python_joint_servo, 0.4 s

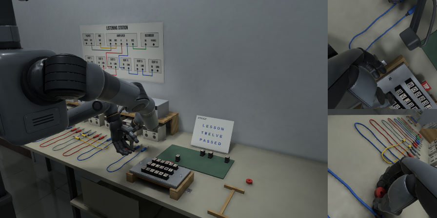R joints 71 9 -118 33 -14 50 74, 545 89 17, 0 0 -100, -30 95 0, 21, tips 17 26 124, 25 65 124, 6 63 125, -13 40 67. L joints 13 13 -47 116 30 -93 157, 427 -87 131, 11 -86 -50, 6 -49 87, 46, tips 17 -16 124, 26 -79 125, 6 -78 124, -15 -79 121. Torso joints 725. Base. Camera -225 -776 607, 75 59 -31, 61 -79 -1
right.servo_j([1.247, 0.157, -2.059, 0.584, -0.244, 0.871, 1.293])
right.gripper.move(0.021)
right.move_thumb(0.017, 0.026, 0.124)
right.move_index(0.025, 0.065, 0.124)
right.move_middle(0.006, 0.063, 0.125)
right.move_ring(-0.013, 0.040, 0.067)
left.servo_j([0.230, 0.229, -0.812, 2.033, 0.516, -1.616, 2.741])
left.gripper.move(0.046)
left.move_thumb(0.017, -0.016, 0.124)
left.move_index(0.026, -0.079, 0.125)
left.move_middle(0.006, -0.078, 0.124)
left.move_ring(-0.015, -0.079, 0.121)
torso.move(0.725)
base.move(0.000, 0.000, 0.000)

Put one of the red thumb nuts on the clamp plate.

right.servo_j([1.244, 0.154, -2.058, 0.579, -0.242, 0.873, 1.290])
right.gripper.move(0.005)
right.move_thumb(0.018, 0.033, 0.123)
right.move_index(0.025, 0.063, 0.125)
right.move_middle(0.006, 0.059, 0.124)
right.move_ring(-0.013, 0.040, 0.066)
left.gripper.move(0.047)
left.move_thumb(0.017, -0.015, 0.124)
left.move_ring(-0.016, -0.078, 0.121)
